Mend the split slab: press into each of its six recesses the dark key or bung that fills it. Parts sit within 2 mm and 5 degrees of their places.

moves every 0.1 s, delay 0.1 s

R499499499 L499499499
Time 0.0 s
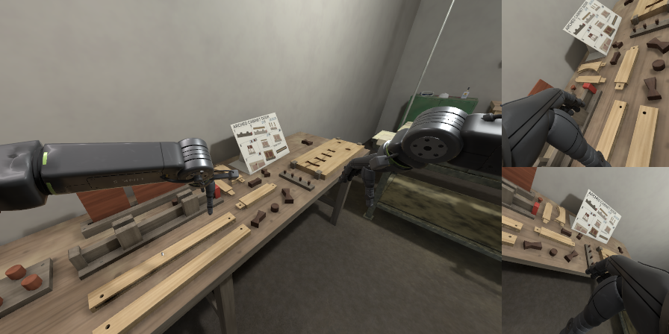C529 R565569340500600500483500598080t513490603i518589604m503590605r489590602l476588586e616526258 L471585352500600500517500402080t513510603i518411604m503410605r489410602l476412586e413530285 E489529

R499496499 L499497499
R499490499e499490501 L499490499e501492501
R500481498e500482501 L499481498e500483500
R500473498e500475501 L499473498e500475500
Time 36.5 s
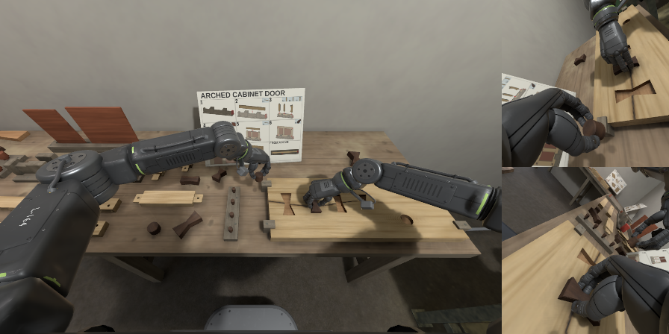C548 R554635327500600506400499507016t513523605i520552606m506552606r492536547l482534544e618565270 L507615344500600500413500451021t513479605i520444605m506445605r492465548l482465543e417570303 E500548

R499482499500503500500t500495500i500507500m500506500r500499501l500500501
R500472499500507500500t500492500i500510500m500509500r500499504 L501499499
R503466502499513500500t500494500r500499503l500499504e507484491 L509499498
R507465506499517500500r500499506e507484490 L520499498
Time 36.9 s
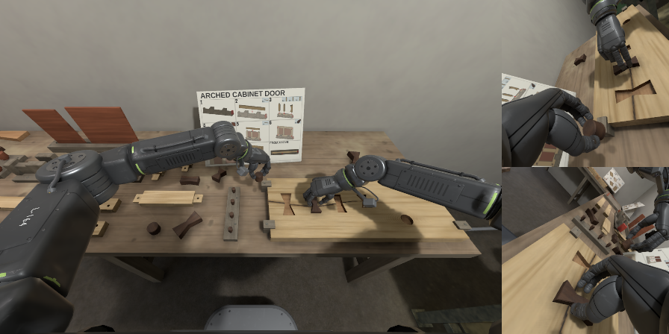C548 R553629327500600506401499510026t513519605i520558606m506558606r492535548l482534544e619563268 L507615344500600500413500451021t513479605i520444605m506445605r492465548l482465543e417570303 E500548

R514470512498520500500l500500503e506486491 L532499499
R520476516498521500500r500499504l500500501 L541500499
R526483520499522501500l500500501 L547500499500501500500
R528489522499522501500l501499502 L550500499
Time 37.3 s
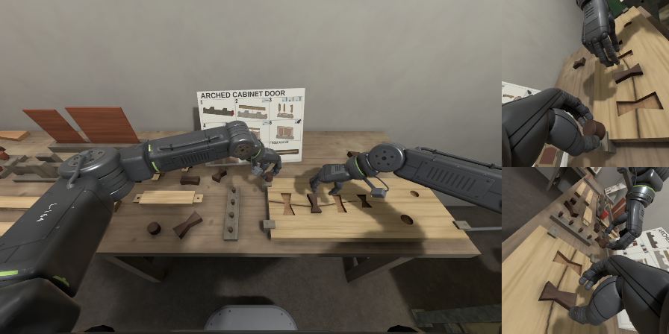C548 R558618331501600504406500534034t513515605i520563606m506562606r492534554l482534548e621558264 L517615344500600500413500451021t513479605i520444605m506445605r492465548l482465543e427570307 E500548

R529493523499522500500 L548499498
R528496523499521500500 L543499498
R528498524499521500500 L534499498e534497502
R529499524499521500500 L525499499
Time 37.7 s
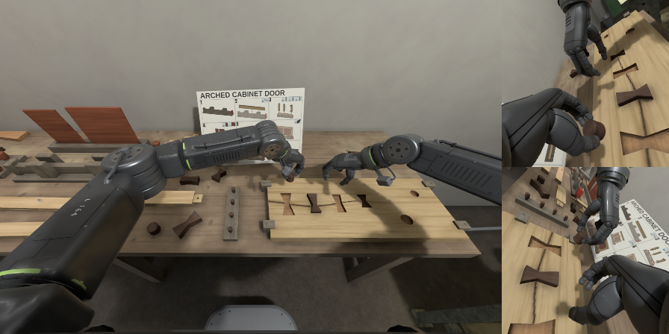C548 R569615339501600502419500558035t513515605i520563606m506562606r492534555l482533550e622556262 L535615344499600500412499452021t513479605i520444605m506445605r492465548l482465543e443571309 E500548

R529499523499521500500 L514499499
R528499523500521500500
R525499521500519500500
R521499517500516500500 L499499499
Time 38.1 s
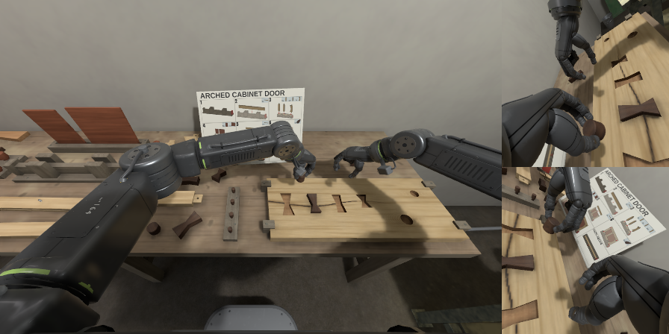C548 R580616348500600500437500578035t513515605i520563606m506562606r492534555l482533550e621556263 L541615343500600500412500452021t513479605i520444605m506445605r492465548l482465543e449570309 E500548

R513499510500510500500
R506499504 Lt502491498
hold
hold
